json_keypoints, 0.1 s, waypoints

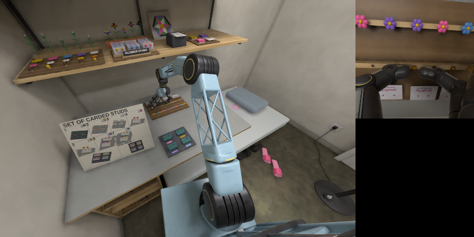R 864 127 811, -2 5 -100, -27 96 5, 14, tips 0 -20 158, 30 122 159, 0 17 160, -30 125 157. Base. Camera 19 186 1496, 67 -15 -72, -22 -98 0
{"arm": {"points": [866.0, 121.2, 930.9, 868.5, 110.6, 810.2, 859.4, 143.4, 811.9], "thumb": [0.0, -20.0, 158.0], "index": [30.3, 122.0, 159.4], "middle": [0.0, 17.4, 159.9], "ring": [-30.3, 124.8, 156.7]}, "base": [0.0, 0.0, 0.000]}

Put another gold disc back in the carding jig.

{"arm": {"points": [865.9, 120.8, 926.6, 868.4, 109.8, 805.8, 859.3, 144.0, 807.7], "thumb": [0.0, -19.9, 158.1], "index": [30.3, 125.3, 157.0], "middle": [0.0, 16.8, 159.9], "ring": [-30.3, 125.1, 156.3]}, "base": [0.5, 0.0, -0.001]}
